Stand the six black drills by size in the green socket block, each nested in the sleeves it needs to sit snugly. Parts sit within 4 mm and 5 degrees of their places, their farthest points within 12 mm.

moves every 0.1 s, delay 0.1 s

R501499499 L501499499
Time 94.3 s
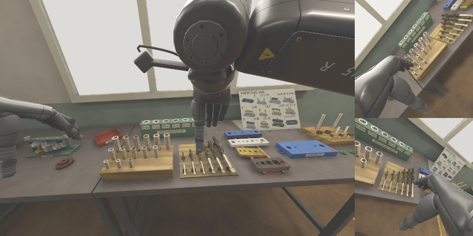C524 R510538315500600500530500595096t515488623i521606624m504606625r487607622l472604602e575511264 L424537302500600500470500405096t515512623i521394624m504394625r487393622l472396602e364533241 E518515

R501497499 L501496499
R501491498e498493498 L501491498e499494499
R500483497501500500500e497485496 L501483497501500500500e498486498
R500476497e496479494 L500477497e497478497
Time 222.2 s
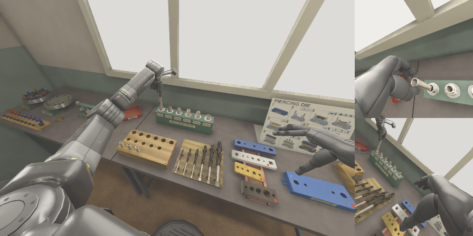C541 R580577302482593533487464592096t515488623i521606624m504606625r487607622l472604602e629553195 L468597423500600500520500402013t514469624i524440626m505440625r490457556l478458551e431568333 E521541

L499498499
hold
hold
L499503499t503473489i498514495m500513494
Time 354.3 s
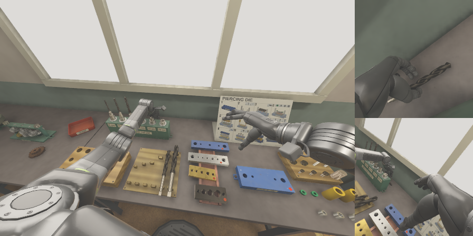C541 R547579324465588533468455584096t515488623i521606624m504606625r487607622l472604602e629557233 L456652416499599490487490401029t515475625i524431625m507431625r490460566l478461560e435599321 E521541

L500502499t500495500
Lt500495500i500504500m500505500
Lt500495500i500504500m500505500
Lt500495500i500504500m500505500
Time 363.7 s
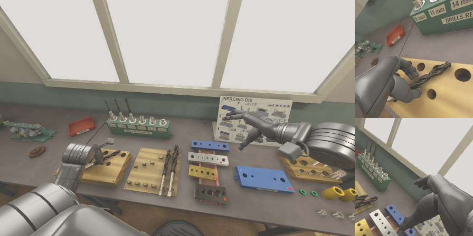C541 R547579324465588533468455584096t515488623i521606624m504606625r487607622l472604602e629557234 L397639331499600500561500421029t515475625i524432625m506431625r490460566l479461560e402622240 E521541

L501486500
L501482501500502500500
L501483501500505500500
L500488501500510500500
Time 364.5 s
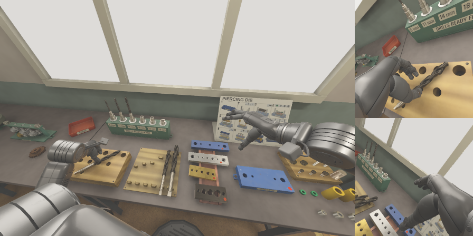C541 R547579324465588533468455584096t515488623i521606624m504606625r487607622l472604602e629557234 L397632331499600500539500408029t515475625i524432625m506431625r490460566l479461560e396617239 E521541

L500498500500520500500
L501498501500520500500
L501499501500520500500
L501499500500521500500
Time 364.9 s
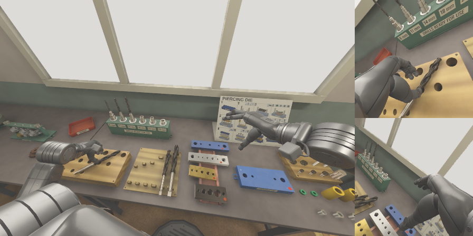C541 R547579324465588533468455584096t515488623i521606624m504606625r487607622l472604602e629557234 L397632331499600500511500401029t515475625i524432625m506431625r490460566l479461560e392612236 E521541

L501499500500520499500
L500498500500520499500
L500498501500520500500
L500498501500520500500
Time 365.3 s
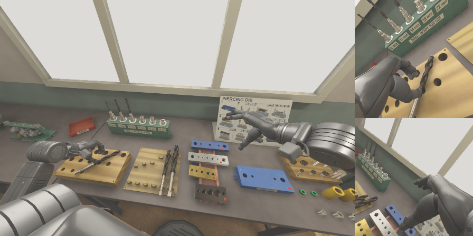C541 R547579324465588533468455584096t515488623i521606624m504606625r487607622l472604602e629557234 L397631331500600500483500401029t515475625i524432625m506431625r490460566l479461560e387607235 E521541

L501499501500521500500
L501499500500521500500
L501498500500520500500
L501498500500520500500
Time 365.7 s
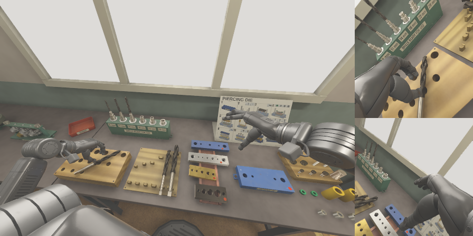C541 R547579324465588533468455584096t515488623i521606624m504606625r487607622l472604602e629557234 L397631331500600500456500410029t515475625i524432625m506431625r490460566l479461560e383603237 E521541

L501498500500520500500
L501499501500520500500
L501499501500520500500
L501498501500521500500
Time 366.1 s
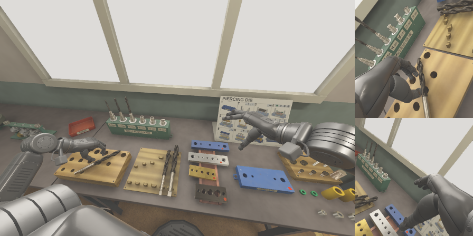C541 R547579324465588533468455584096t515488623i521606624m504606625r487607622l472604602e629557234 L397631331500600500433500426029t515475625i524432625m506431625r490460566l479461560e380600241 E521541

L501498500499520500500
L501499500499520500500
L501499500500520500500
L501499500500521500500
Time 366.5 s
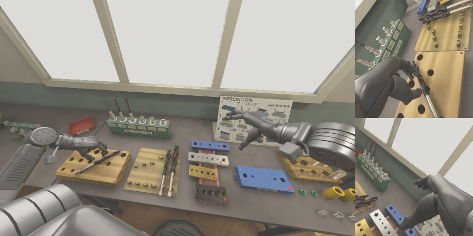C541 R547579324465588533468455584096t515488623i521606624m504606625r487607622l472604602e629557234 L397631331500600500415500448029t515475625i524432625m506431625r490460566l479461560e377597247 E521541

L501500500500520500500
L501500500500520500500
L501500500500520500500
L501500500500521500500
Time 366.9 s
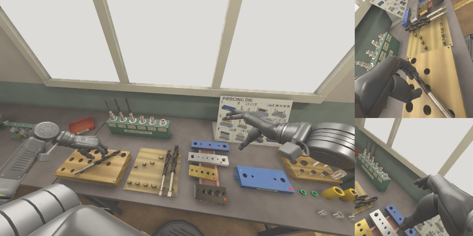C541 R547579324465588533468455584096t515488623i521606624m504606625r487607622l472604602e629557234 L397631331500600500403500474029t515475625i524432625m506431625r490460566l479461560e375594253 E521541

L501500500500520500500
L501499500500520500500
L501499500500520500500e494486517
L501500500500520500500
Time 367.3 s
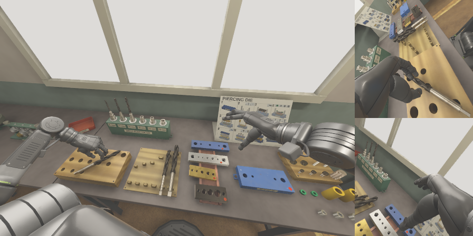C541 R547579324465588533468455584096t515488623i521606624m504606625r487607622l472604602e629557234 L397631331500600501400500503029t515475625i524432625m506431625r490460566l479461560e373590260 E521541

L501500499499520501500
L502500500500520501500
L502499500500520500500
L501499500500520500500
